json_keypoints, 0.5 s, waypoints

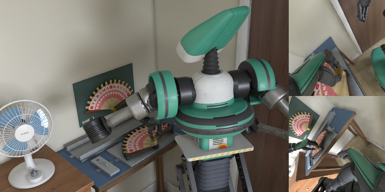R 181 -84 108, -17 96 -23, 85 2 -53, 96, tips 15 -12 123, 21 106 124, 4 106 125, -13 107 122, -28 104 102. L 343 175 75, -1 1 -100, -50 87 1, 16, tips 15 -30 124, 24 -63 125, 6 -60 125, -10 -42 56, -22 -42 51. Base. Camera -1118 473 1015, 89 -16 -42, -20 -98 -6
{"right": {"points": [200.5, -199.5, 135.6, 131.2, -85.7, 138.2, 229.9, -83.3, 77.3], "thumb": [14.9, -12.1, 123.1], "index": [21.1, 105.7, 124.2], "middle": [3.9, 106.4, 125.3], "ring": [-12.5, 106.7, 121.6], "little": [-28.2, 104.4, 102.2]}, "left": {"points": [344.1, 173.7, 194.5, 334.0, 190.8, 74.8, 352.0, 159.5, 74.3], "thumb": [14.8, -30.4, 124.1], "index": [24.3, -62.9, 125.4], "middle": [6.0, -60.1, 124.8], "ring": [-10.4, -42.3, 56.2], "little": [-21.7, -41.6, 51.2]}, "base": [0.0, 0.0, 0.000]}

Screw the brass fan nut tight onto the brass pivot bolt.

{"right": {"points": [200.7, -199.5, 135.6, 131.3, -85.7, 138.2, 230.0, -83.3, 77.3], "index": [21.1, 105.6, 124.2], "ring": [-12.6, 106.7, 121.6]}, "left": {"points": [342.8, 172.6, 194.8, 346.7, 182.7, 74.8, 336.2, 163.7, 74.8], "thumb": [15.7, -45.9, 119.5], "index": [22.6, -53.8, 122.8], "middle": [6.4, -54.1, 122.8], "ring": [-10.6, -42.6, 56.0], "little": [-21.3, -41.6, 51.2]}, "base": [-0.1, 0.1, 0.000]}
